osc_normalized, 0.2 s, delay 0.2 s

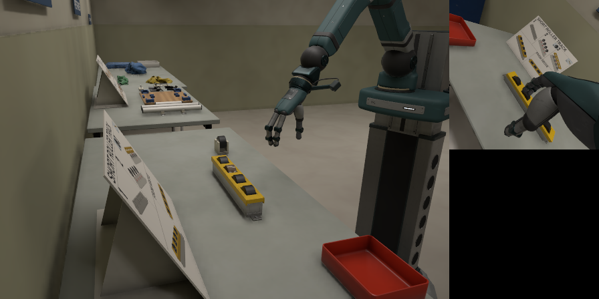R 669 6 1019, 0 1 -100, 100 -3 0, 83, tips 15 -2 124, 21 95 125, 4 97 125. Camera 1432 643 1321, -61 -72 -33, -77 64 1

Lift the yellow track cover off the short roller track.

[0.204, -0.164, -0.083, 0.086, -0.008, -0.177, -0.32, 0.000, 0.028, 0.002, 0.005, -0.049, -0.001, 0.000, -0.049, 0.000]
